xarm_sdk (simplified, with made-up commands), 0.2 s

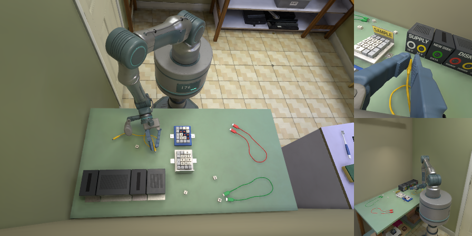R 479 -280 82, 91 3 -40, -1 -100 -9, 8. Base. Camera 762 -290 1039, -40 16 -90, 25 97 6
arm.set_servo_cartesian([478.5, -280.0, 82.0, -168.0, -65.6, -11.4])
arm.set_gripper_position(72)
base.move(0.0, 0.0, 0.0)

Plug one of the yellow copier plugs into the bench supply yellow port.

arm.set_servo_cartesian([502.9, -292.2, 64.7, -157.5, -68.3, -29.1])
arm.set_gripper_position(0)
base.move(0.0, -0.2, 0.0)
